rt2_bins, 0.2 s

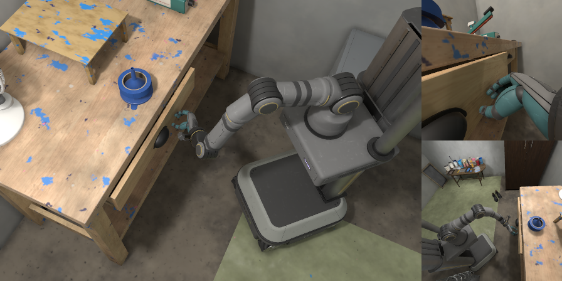R 515 -250 28, 58 -58 -57, -62 -77 16, 26, tips 13 20 105, 18 57 105, 4 59 105. Camera 731 497 1283, -21 -43 -88, -93 35 5

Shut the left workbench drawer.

0 146 110 128 128 127 130 160 128 128 128 128 128 128 128 128 128
